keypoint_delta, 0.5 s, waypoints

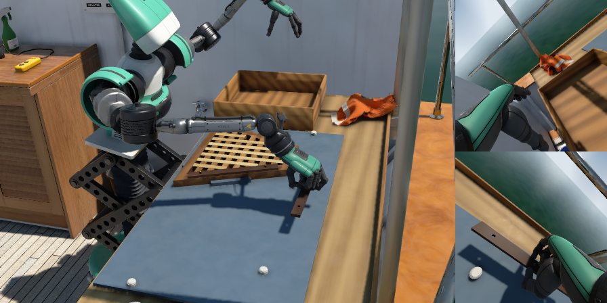R 169 767 1164, 0 100 0, 95 0 -31, 10, tips 18 29 106, 18 64 108, 7 45 64, -10 41 57, -22 41 52. L 187 576 2001, 0 100 0, -95 0 32, 96, tips 15 12 123, 21 -106 124, 4 -106 125, -12 -107 122, -28 -104 102. Base. Camera 1677, -3 48 88, 100 6 0

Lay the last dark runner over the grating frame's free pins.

R489457536509500496491500507t500503499i501495499m500500500r501499501l501499500 L499501500501499499501499499 B500500500
